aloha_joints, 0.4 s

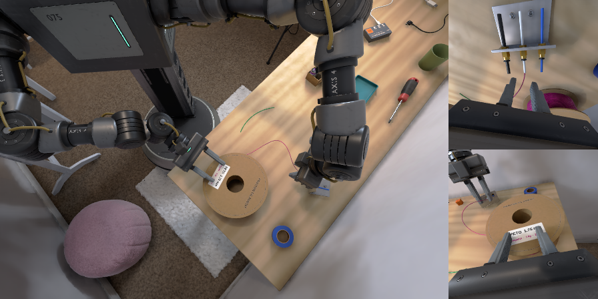R joints 80 -15 -102 88 -24 -45 -70, 449 309 80, 49 72 -49, 83 -56 0, 50. L joints -56 129 17 78 -53 44 -9, 453 555 64, -14 -23 -96, 85 -52 0, 30. Torso joints 619. Camera 605 375 717, -33 -6 -94, 2 100 -7
[-0.982, 2.257, 0.305, 1.363, -0.918, 0.776, -0.155, 0.27, 1.399, -0.269, -1.782, 1.536, -0.420, -0.782, -1.226, 0.46, 0.619]

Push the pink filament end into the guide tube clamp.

[-0.818, 2.294, 0.243, 1.385, -1.023, 0.855, -0.197, 0.27, 1.426, -0.262, -1.712, 1.566, -0.523, -0.784, -1.178, 0.46, 0.619]
